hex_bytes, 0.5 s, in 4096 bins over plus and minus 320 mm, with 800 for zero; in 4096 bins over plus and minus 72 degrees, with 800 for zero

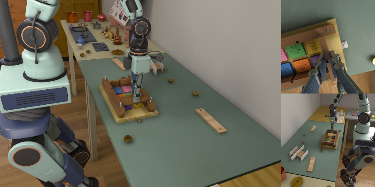R 10 481 778, -1 100 0, 38 0 -93, 11. Base. Camera 564, 3 51 86, 100 -6 0

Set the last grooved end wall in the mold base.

8018008C0800800800FFF800800800
